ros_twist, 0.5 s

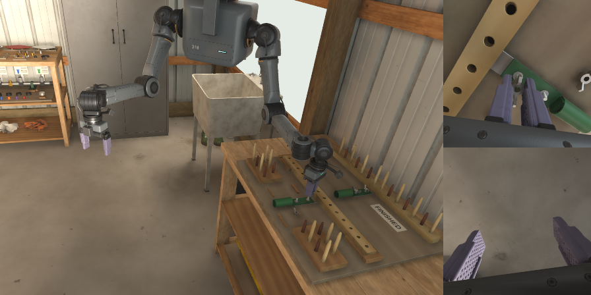R 595 -266 170, 0 0 -100, 0 100 0, 94. L 342 587 67, 0 0 -100, 90 -43 0, 17. Base. Camera 1488 537 870, -82 -26 -50, -34 94 9

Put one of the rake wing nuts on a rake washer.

right_twist: {linear: {x: 0.000, y: 0.000, z: 0.000}, angular: {x: 0.00, y: 0.00, z: 0.00}}
right_gripper: {position: 0.094}
left_twist: {linear: {x: 0.000, y: -0.001, z: -0.043}, angular: {x: 0.00, y: 0.00, z: 0.00}}
left_gripper: {position: 0.000}
cmd_vel: {linear: {x: 0.000, y: 0.000}, angular: {z: 0.000}}
